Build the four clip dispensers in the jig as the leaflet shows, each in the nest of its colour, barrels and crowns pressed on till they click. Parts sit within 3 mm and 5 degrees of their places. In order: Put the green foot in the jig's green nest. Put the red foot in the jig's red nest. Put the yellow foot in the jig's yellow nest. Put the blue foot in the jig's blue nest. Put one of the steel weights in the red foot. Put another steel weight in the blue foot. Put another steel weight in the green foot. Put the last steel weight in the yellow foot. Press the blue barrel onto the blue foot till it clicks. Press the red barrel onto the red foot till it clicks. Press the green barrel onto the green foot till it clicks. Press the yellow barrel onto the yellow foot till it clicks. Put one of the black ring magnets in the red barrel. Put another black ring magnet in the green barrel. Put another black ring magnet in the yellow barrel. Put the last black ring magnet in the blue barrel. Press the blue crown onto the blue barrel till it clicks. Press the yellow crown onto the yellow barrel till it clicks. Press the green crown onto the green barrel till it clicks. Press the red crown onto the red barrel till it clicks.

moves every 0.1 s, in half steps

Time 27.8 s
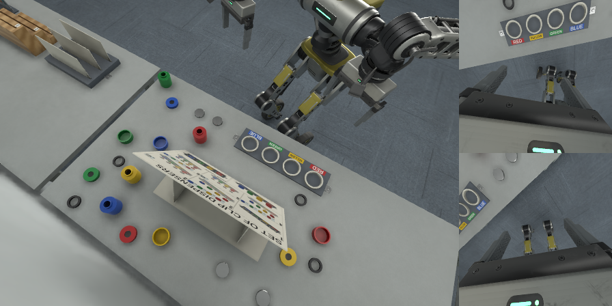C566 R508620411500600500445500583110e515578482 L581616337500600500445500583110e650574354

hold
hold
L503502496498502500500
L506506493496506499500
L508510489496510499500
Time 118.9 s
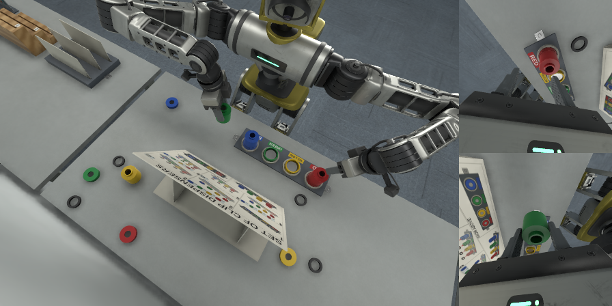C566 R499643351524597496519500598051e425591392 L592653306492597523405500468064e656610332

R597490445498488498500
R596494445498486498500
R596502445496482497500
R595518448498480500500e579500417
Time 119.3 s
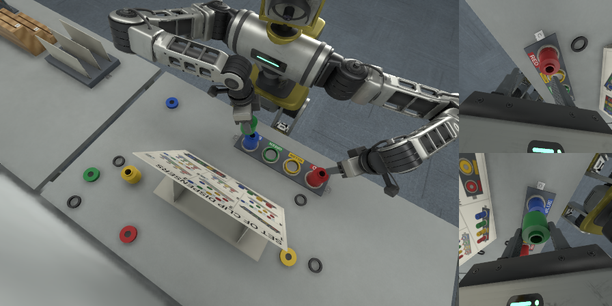C566 R520642339525597498508500600051e440588370 L592653306492597523405500468064e656610332

R592534454498480500500e584508424
R585552457498478500500
R578564461498478500500
R560564470498482502500
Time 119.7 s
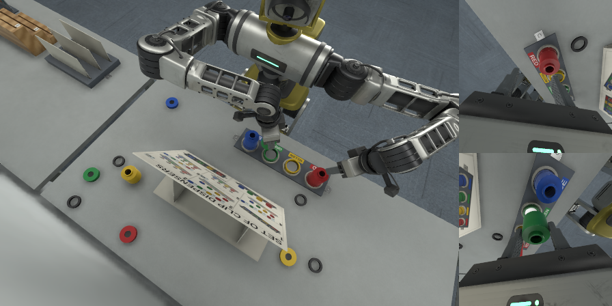C566 R540654330524597503490499600051e458592354 L592653306492597523405500468064e656611332

R541554478498486502500
R521538486 L500500500
R508522493
hold
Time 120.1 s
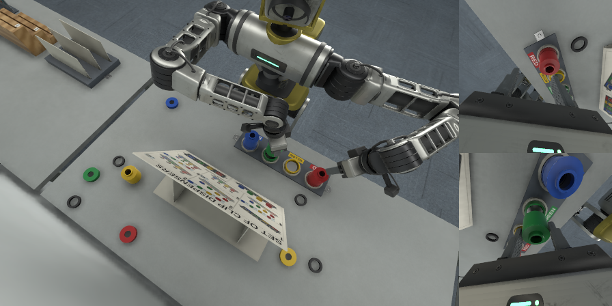C566 R545661328524597503486500599051e464597350 L592653306492597523405500468064e656611332

hold
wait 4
R500502500
hold
R498502502
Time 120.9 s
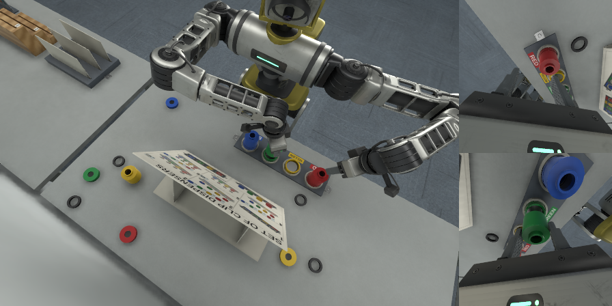C566 R544661328524597503486500599051e464597350 L592653306492597523405500468064e656611332

hold
R500500500
hold
R500502500
R502514502
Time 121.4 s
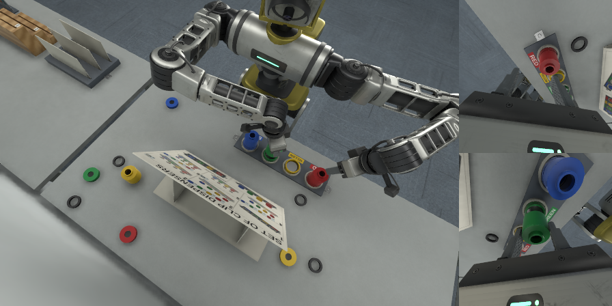C566 R544661328524597503486500599051e464597350 L592653306492597523405500468064e656611332

R501524504
R501526504
R500522502
R500518500
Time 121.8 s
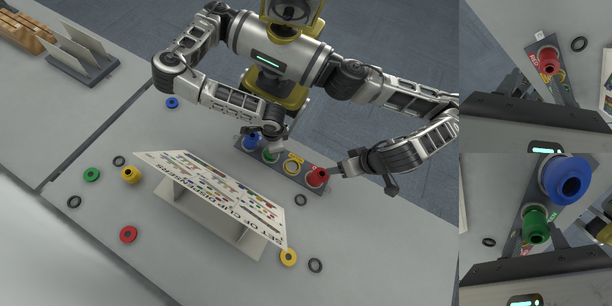C566 R544667328524597503486500599051e464600349 L592653306492597523405500468064e656611332

R500516500
R500516500
R500520500
R500526500
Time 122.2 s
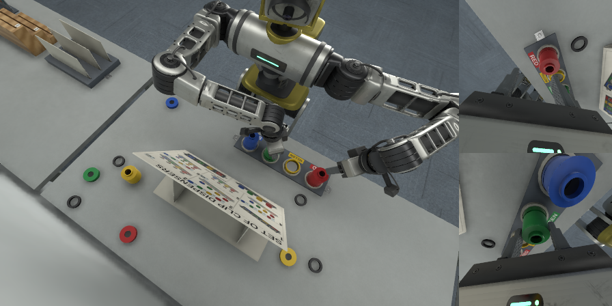C566 R545669328524597503486501599051e464601349 L592653307492597523405500468064e656610332

R502530500
hold
R500524500
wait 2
R500514500
R500504500502498502514
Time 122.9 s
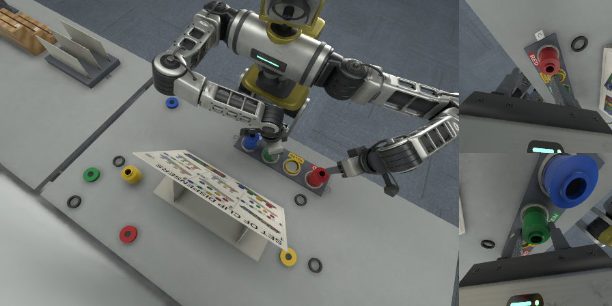C566 R545669328525597503486501599051e464602349 L592653307492597523405500468064e656611332

R500502500
R502500500500500500500
hold
R500494500
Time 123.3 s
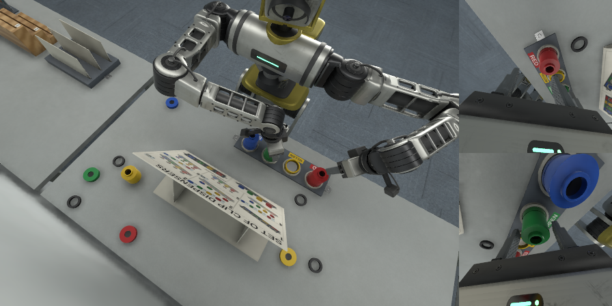C566 R545670329524597504485500599065e465602349 L592653306492597523405500468064e656611332

R500474500
R494450499
R469442500500496502500
R442448502499490506500
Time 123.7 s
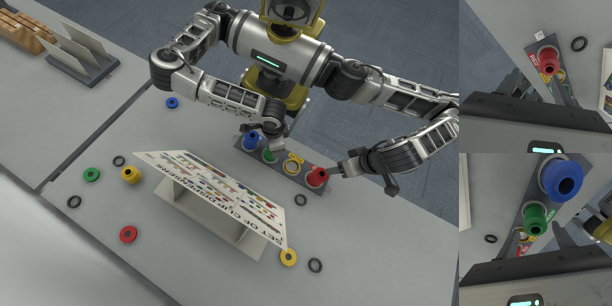C566 R542661328523597504484500599065e462597351 L592653306492597523405500468064e656611332

R417464505498488508500
R405478506498488508500
R397486505498488508500e435486548
R399488503498486508500
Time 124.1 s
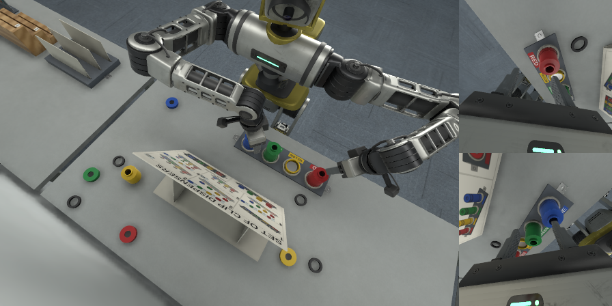C566 R522655330518598504475501597065e449594360 L592653306492597523405500468064e656610332

R413490504500488508500
R434492502501492506500
R459496502499496504500
R480498500499498504500
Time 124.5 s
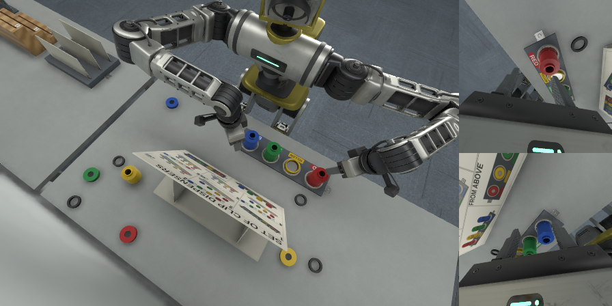C566 R508653330514599504469500595065e440593367 L592653306492597523405500468064e656610332

R492500500500498502500
hold
R500500500
hold
B500500501
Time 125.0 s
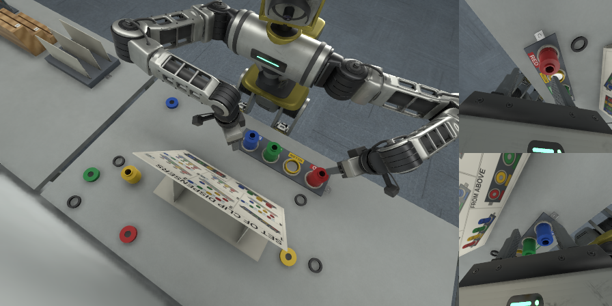C566 R507653330513599504468500595065e440593368 L592653306492597523405500468064e656610332

B497500510
B493500527
R504500501 B488500545
L504500501 B485499557
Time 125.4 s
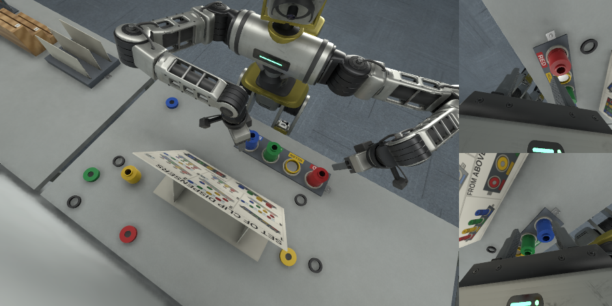C566 R511653330513599505463500593065e444593362 L597653311491597523407500463064e662610343

B484499561
B485499557
B488499545
B493500529
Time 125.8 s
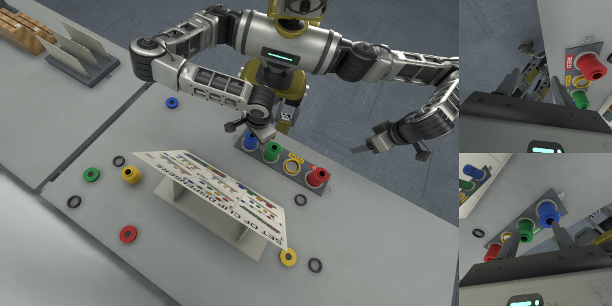C566 R528653331511599507446500584065e454593351 L617653328486597520416499446064e673610369

hold
R498500498 L496500497
hold
hold
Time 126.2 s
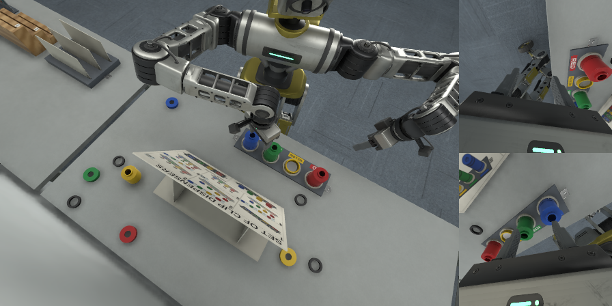C566 R530653331511599507445500583065e455593350 L618653330486597520417500444064e674610371

hold
hold
R471502502500496502507 L488504477498500498497
R440504506497492504500 L478510450495500495500
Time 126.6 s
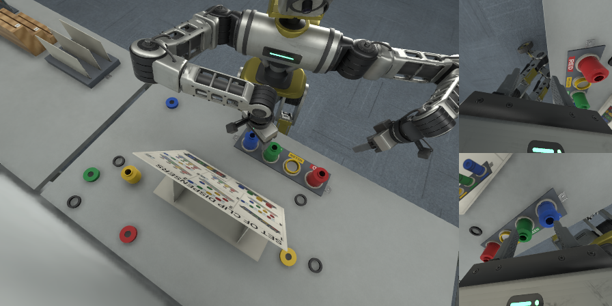C566 R526653331510599507443500582072e454593351 L616653327487597519417500445061e674610369

R410506508495490505500 L467514426491500494500
R394506508494488507500 L461518414489500494500
R388506509494488509500 L458518407489500494500
R385506511496486509500e435502574 L457518405489500494500
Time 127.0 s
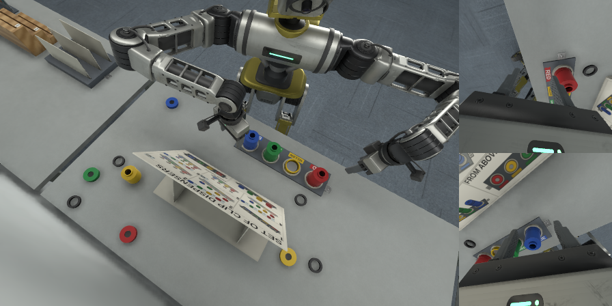C566 R503654333505600503436501577072e439595364 L608657308492599512417500445061e668610350

R385504511494486509500 L457518405487500493500
R387504511494486509500 L457518405488500491500
R388504509494488507500 L457518405488500491500e447502423
R388504509494488507500 L459518405487500493500e445500433
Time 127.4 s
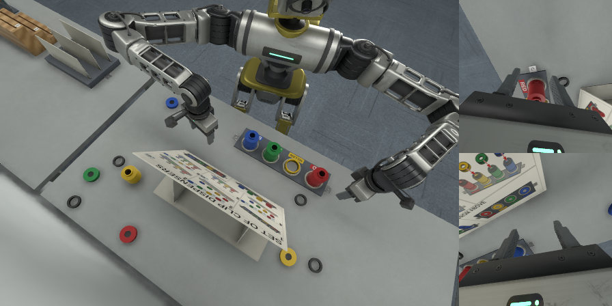C566 R481655335500600499430501571072e426598382 L599661290497600506417501445061e657612332

R388502509494486507500 L459516405487500493500e441502439
R387502511494486507500 L459518403487500493500e433506439
R386504507494486507500 L459518403487500493500e432504445
R387504503494486507500 L459518405487500493500e427500448
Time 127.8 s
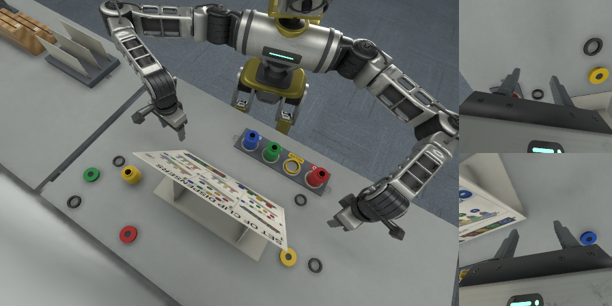C566 R457656337496600494423500563072e420602401 L590664270502600497417500445061e643613319

R393506484492486507500 L459518405487500493500e421502450
R398508462493484505500 L459516403488500491500
R408510440493484505500 L459516403487500493500
R418512423492486507500 L460516408487500493500
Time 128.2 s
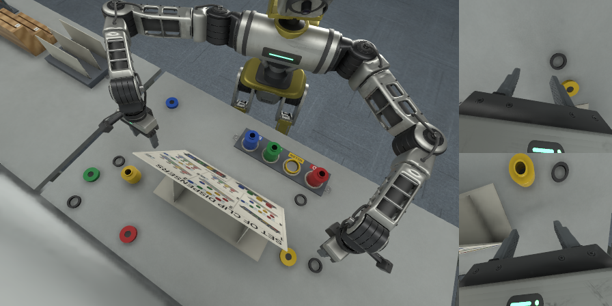C566 R432658328493599488415501553072e419605406 L580669247508599488417500444061e625613309

R431514412492488507500e508492442 L466514419489500494500
R444516406493488505500e512492433 L475510435491500494500
R463514414493488505500 L486506460
R478512428493492505500 L494504480496500499500
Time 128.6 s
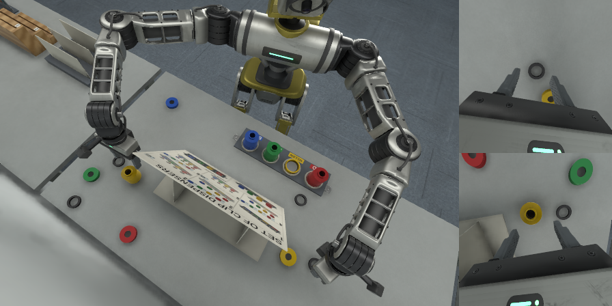C566 R421661310491598483411500546072e422604393 L575671235511598484417500444061e608614305

R492506451495496503500 L498500491
R499502475 L501500496498500500500
R500502490498498500500
hold
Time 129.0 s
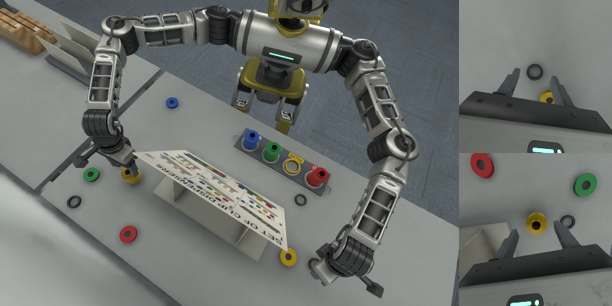C566 R420662305491598482410500544072e423605387 L575671235512598483417500444061e606614305

hold
hold
hold
R500524500
R498546500500500502500
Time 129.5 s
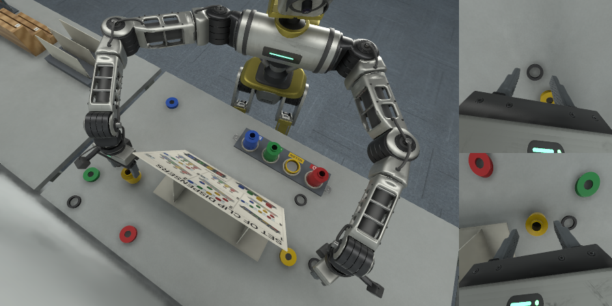C566 R420664305491598481410500544072e423605387 L575671235511598483417500444061e607614305

R498554500
R500548500
R500532500
R500516500
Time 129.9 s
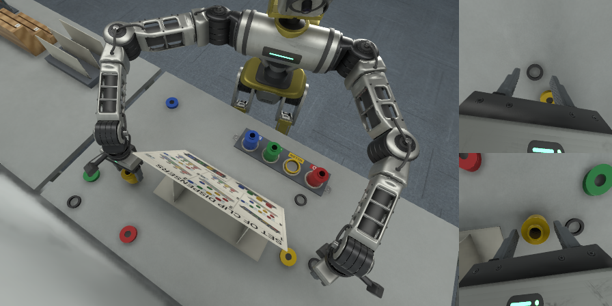C566 R420674305490598481410500544072e423609387 L575671235511598483417500444061e607614305

hold
hold
R500500500500500500460
R500500500500500500460
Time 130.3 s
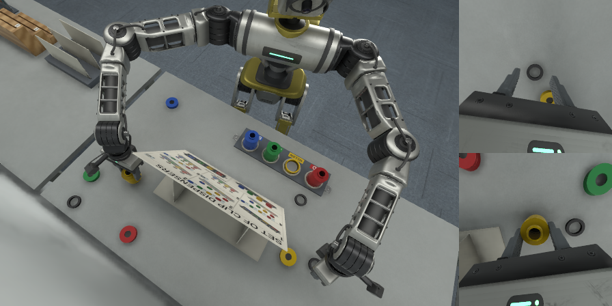C566 R420674305490598481410500544051e423609387 L575671235511598483417500444061e607614305

R500500500500500500460
R500500500500500500490
R500496502500500500490
R504478511500498498490
R511456525502494498500
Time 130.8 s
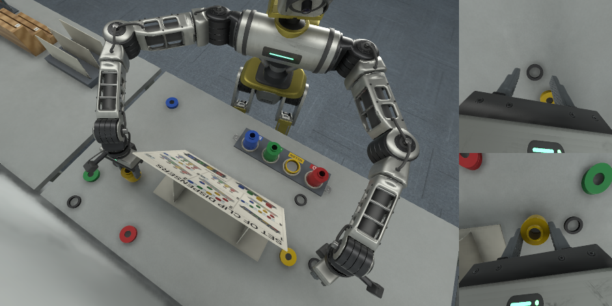C566 R421671307491598482410500543051e423609388 L575671235512598483417500444061e607614305

R525452556504486499500
R536458583509480498500
R548466592511478496500
R561470587511476496500e492492558
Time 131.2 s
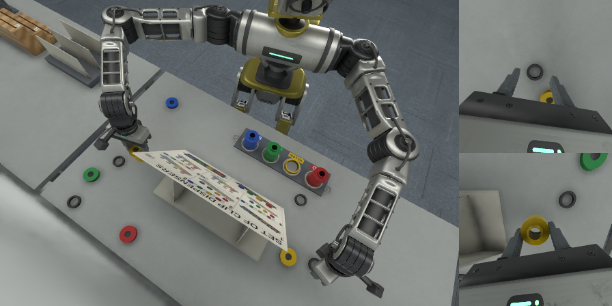C566 R429662324495599486404499529051e420606401 L575671235511598483417500444061e607614305

R576472575511476496500e495492544 L500500500
R588472566511476496500e499492522
R598476549511476498500e503488496
R603478534509474498500
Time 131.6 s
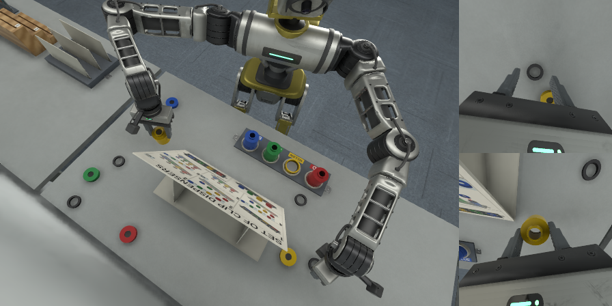C566 R449657336498600492401499511051e419605407 L575671235512598483417500444061e607614305

R607484515506474499500
R609492496502474498500
R610500480498474498500
R607502469494476499500
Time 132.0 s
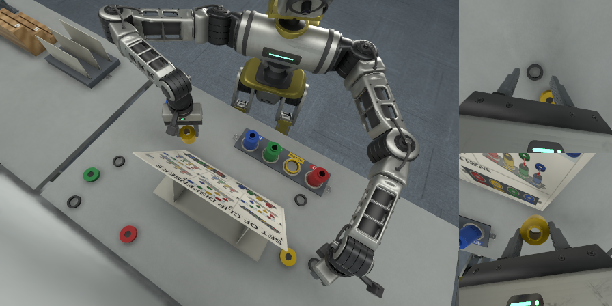C566 R472655335500600492400499492051e422601394 L575671235512598483417500444061e607614305

R606504463494476499500e534478409
R604504461492474498500
R605504459493474496500
R605504459493476496500
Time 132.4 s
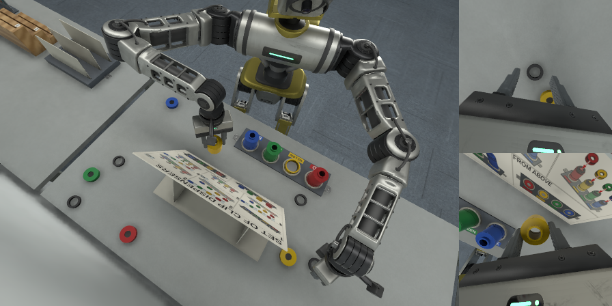C566 R495656326503599488404500474051e431598374 L575671235512598483417500444061e607614305

R603504456493476496500
R603504456491476496500
R602504454491476496500e570500431
R602504452493476496500e575498436
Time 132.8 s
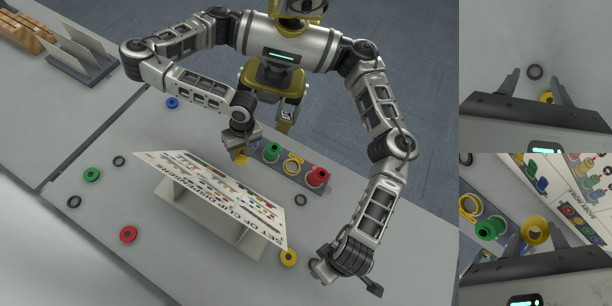C566 R517657316508598483410500457051e445598357 L575671235512598483417500444061e607614305

R603506456495476497500e580502441
R604504465495474497500
R607502480495474497500
R607502496496472497500
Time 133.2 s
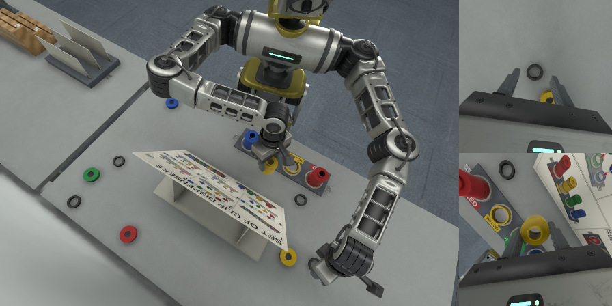C566 R540658310513598482420500440051e463599345 L575671235512598483417500444061e607614305

R608504513500472500500
R603504526502474500500
R586510528500480500500
R563516521500484500500
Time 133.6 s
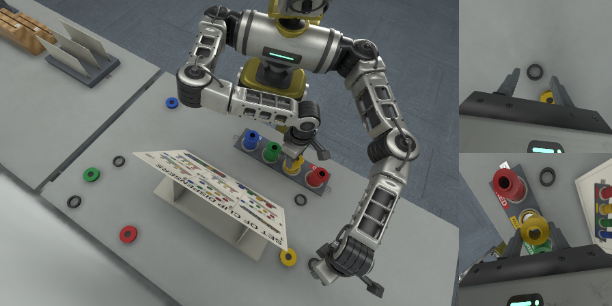C566 R559659315515598485430500428051e481600339 L575671235511598483417500444061e607614305

R536516514500490500500
R515512505500496500500
hold
hold
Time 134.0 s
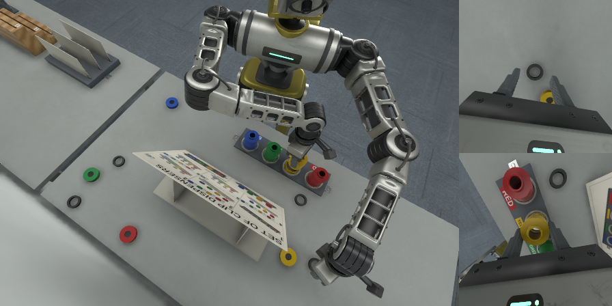C566 R564662316515598486434500425051e485602338 L575671235511598483417500444061e607614305

hold
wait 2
R498512500 L498522500
R498522502 L498542500
R500524502 L498548500
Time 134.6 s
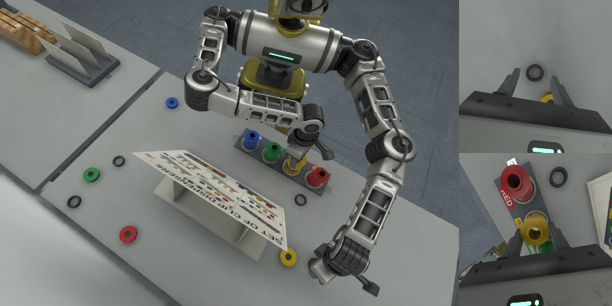C566 R564664317515598486434500425051e485603338 L574675235511598483417500444061e606616305

R500522500 L500540500
R500518500 L500528502
R500516500 L500514500
R500516500
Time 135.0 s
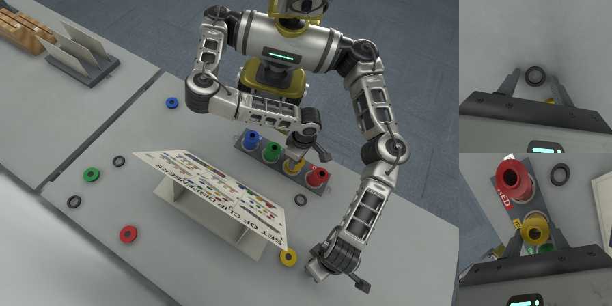C566 R564668317515598486434500425051e485604338 L574681235511598483417500444061e605619305

R500520500
R500526498502500500500 L502502498
R500530498
R500526498
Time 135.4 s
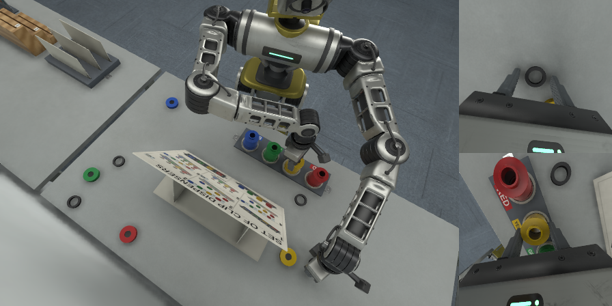C566 R564669316516598486434500425051e485605338 L574681235512598483417500444061e605619306

L500502498
hold
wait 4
L499504496
hold
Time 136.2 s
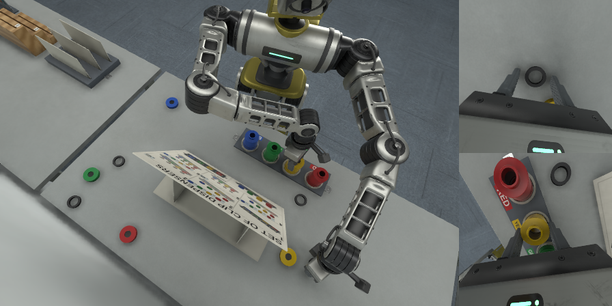C566 R564669316516598485434500425051e485605338 L574681235512598483417500444061e605619305

hold
hold
R500514500
R500506500502500502514 L502502498500500500460
R500504500 L502500498500500500460
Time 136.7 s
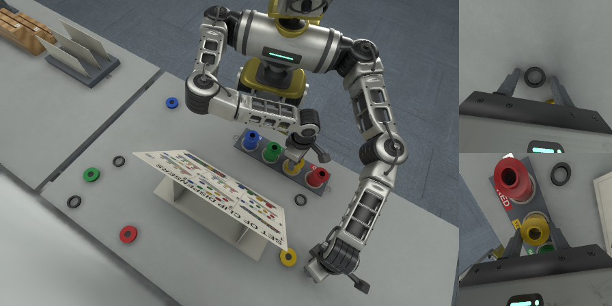C566 R564669316516598486434500425057e485605338 L574682234511598483417500444052e605620305

L500498498500500500460
L500500500500500500490
R500494500 L500496502500500500490
R500472500 L502480511500500500490
